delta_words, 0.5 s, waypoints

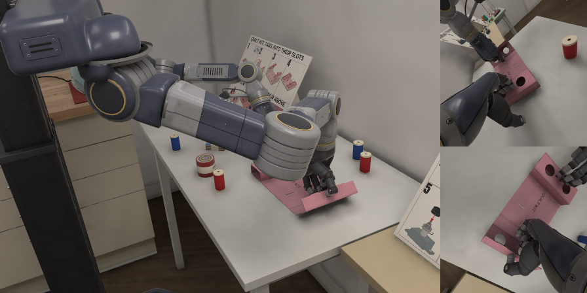R 198 597 822, 25 80 -55, -32 60 73, 27, tips 17 19 106, 16 78 109, 6 43 74, -10 40 66, -21 39 60. L 87 583 1068, 1 100 -2, -39 2 92, 69, tips 15 -5 124, 21 -89 126, 4 -89 125, -13 -89 122, -27 -91 109. Base. Camera 1391, -4 46 89, 100 10 0

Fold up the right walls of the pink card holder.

R left 1 down 6 away 4 tipaway 3 tipleft 1 close 2t501501500i501496499m500501500r500500499l500500500 L left 1 down 6 away 1 tipaway 1 tipleft 1 open 2t500501500i500501500m500498502r500500500l499499500 B500500500
